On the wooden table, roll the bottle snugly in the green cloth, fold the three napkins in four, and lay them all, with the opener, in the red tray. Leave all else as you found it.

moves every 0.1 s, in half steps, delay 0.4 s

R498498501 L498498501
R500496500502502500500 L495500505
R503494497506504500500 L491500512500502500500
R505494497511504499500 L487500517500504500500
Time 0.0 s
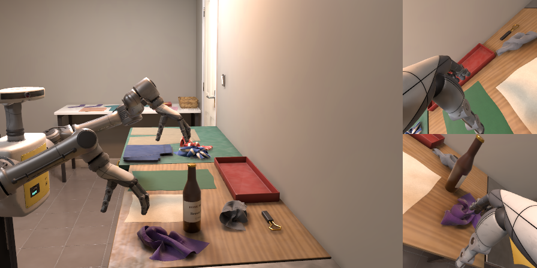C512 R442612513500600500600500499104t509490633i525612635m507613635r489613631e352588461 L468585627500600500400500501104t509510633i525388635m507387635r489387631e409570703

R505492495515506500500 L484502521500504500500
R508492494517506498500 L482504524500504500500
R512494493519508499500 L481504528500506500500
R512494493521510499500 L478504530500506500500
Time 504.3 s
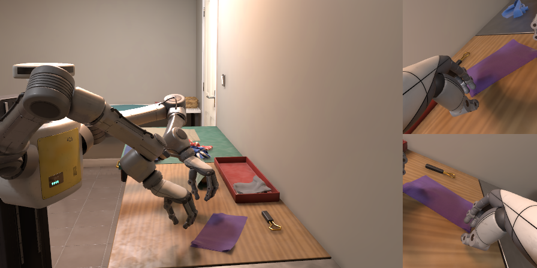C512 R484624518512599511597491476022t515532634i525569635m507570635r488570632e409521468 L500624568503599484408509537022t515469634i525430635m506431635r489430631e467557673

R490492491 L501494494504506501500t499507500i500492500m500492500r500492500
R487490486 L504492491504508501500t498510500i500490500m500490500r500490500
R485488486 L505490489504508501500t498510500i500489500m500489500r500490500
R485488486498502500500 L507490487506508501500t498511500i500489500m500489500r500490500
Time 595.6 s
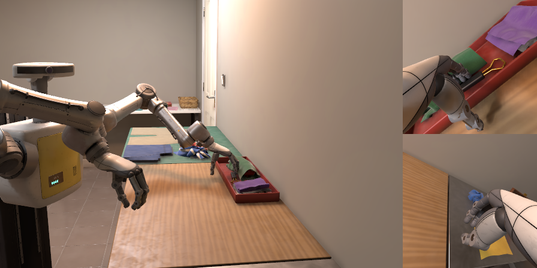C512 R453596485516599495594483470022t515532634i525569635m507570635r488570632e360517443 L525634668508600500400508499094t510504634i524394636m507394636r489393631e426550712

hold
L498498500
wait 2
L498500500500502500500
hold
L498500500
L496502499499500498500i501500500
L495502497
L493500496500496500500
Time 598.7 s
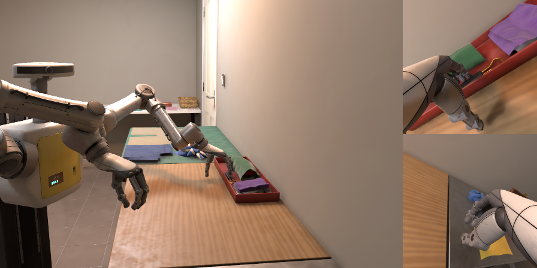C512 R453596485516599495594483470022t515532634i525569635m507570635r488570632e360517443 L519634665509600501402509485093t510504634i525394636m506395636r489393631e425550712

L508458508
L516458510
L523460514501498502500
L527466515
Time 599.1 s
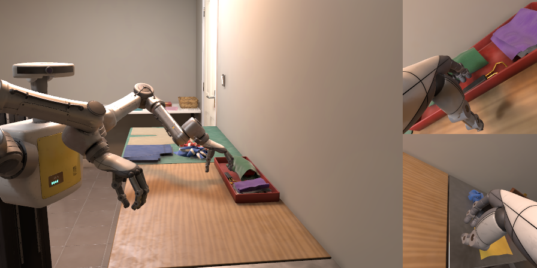C512 R453596485516599495594483470022t515532634i525569635m507570635r488570632e360517443 L519628666507600501401507484093t510504634i525394636m506395635r489393631e423549713

L529476516500498500500
L529484516500498500500
L532490514500498502500
L536492513
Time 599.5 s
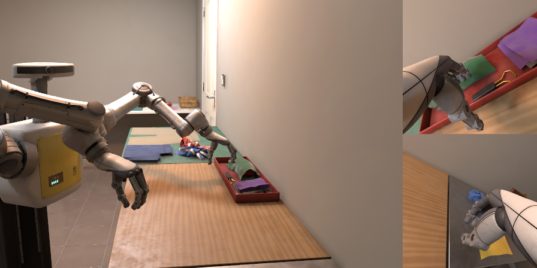C512 R453596485516599495594483470022t515532634i525569635m507570635r488570632e360517443 L523619668505600501402505483094t510504634i525394636m506394635r489393631e423547712

L538494514500498502500
L540496514e535490476
L538496512501498502500
L538496512
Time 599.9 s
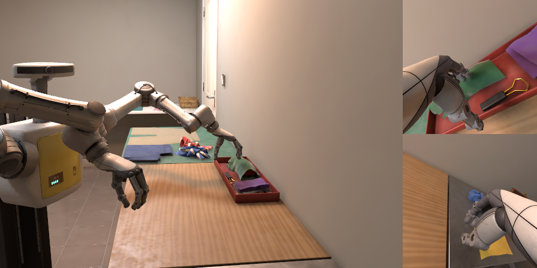C512 R453596485516599495594483470022t515532634i525569635m507570635r488570632e360517443 L530616671503600500402503482094t510504634i525394636m506394635r489393631e427546710

L536504511500500500500
L536514511500500502500
L529520509
L517524504
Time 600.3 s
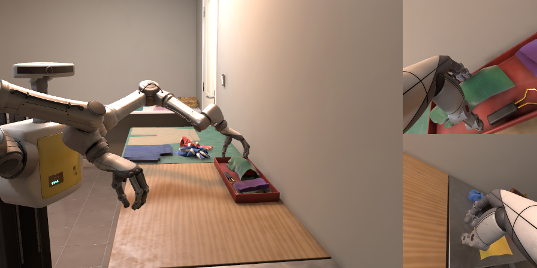C512 R453596485516599495594483470022t515532634i525569635m507570635r488570632e360517443 L539616674501600500402501480094t510504634i525394636m506394635r489393631e434545705

L506522501
L500520502
L496518499
L497514497
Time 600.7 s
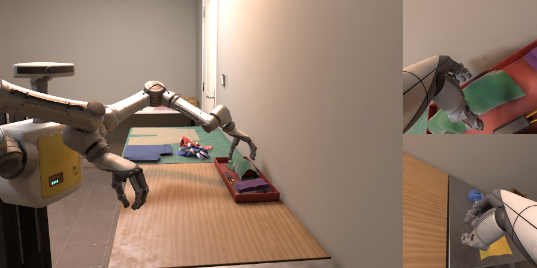C512 R453596485516599495594483470022t515532634i525569635m507570635r488570632e360517443 L547619677499600500402499480094t510504634i525394636m506394635r489393631e440545701

L499506498500500500500
L498500500
hold
hold
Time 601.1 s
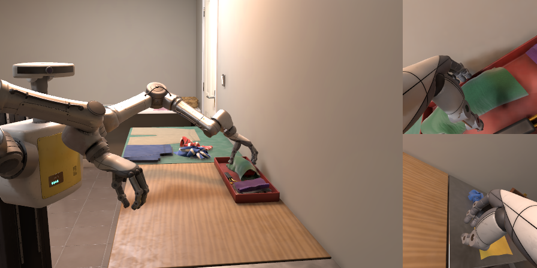C512 R453596485516599495594483470022t515532634i525569635m507570635r488570632e359517443 L548624677499600500402499480094t510504634i525394636m506394635r489393631e442547700

L496496499
L494496499
L490494498500502498500
L488494497
L488494497499500498500
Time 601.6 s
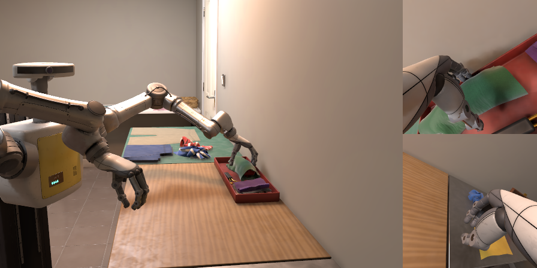C512 R453596485516599495594483470022t515532634i525569635m507570635r488570632e360517443 L548625677499600500402499480094t510504634i525394636m506394635r489393631e442548700

L488492497
L486492499500500500500
L486494499
L486494499
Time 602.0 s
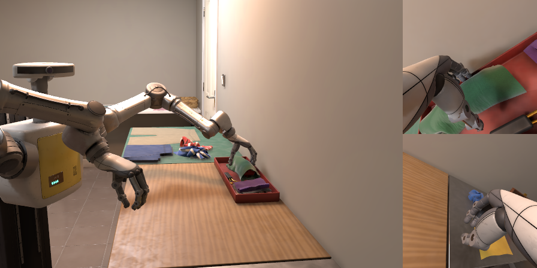C512 R453596485516599495594483470022t515532634i525569635m507570635r488570632e360517443 L547625677500600500402500481094t510504634i525394636m506394635r489393631e441548701

L486494499i499500500
L484494496
L484494496
L486494499
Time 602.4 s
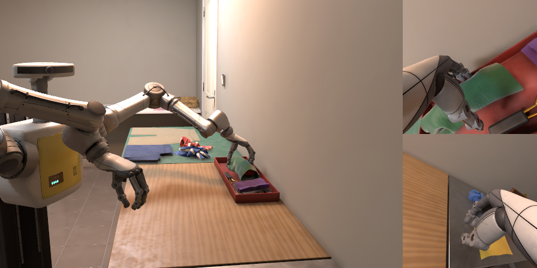C512 R453596485516599495594483470022t515532634i525569635m507570635r488570632e360517443 L545624676500600500402500481094t510504634i525394636m506394635r489393631e439547703

L486494499
L484494498i500501500
L484494496
L486496497
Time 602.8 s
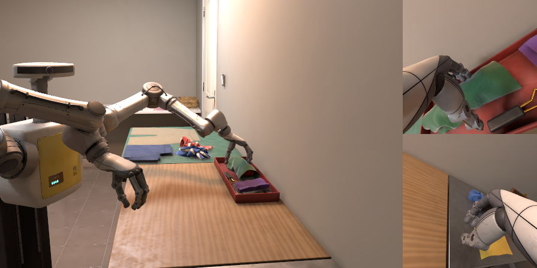C512 R453596485516599495594483470022t515532634i525569635m507570635r488570632e360517443 L542623676500600500402500481094t510504634i525394635m506394635r489393631e437547704

L486496497
L486496499i501501500
L484496498
L484496498
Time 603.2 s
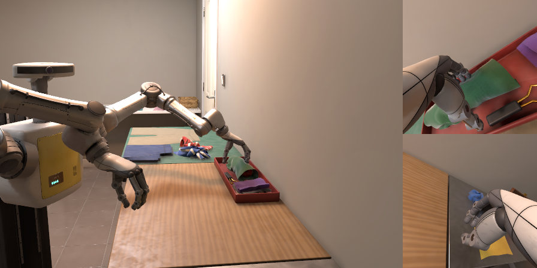C512 R453596485516599495594483470022t515532634i525569635m507570635r488570632e360517443 L539622676501600500402501481094t510504634i525393635m506394635r489393631e434547706

L486496499
L486496497
L488496497i499500501
L490496498m500501501
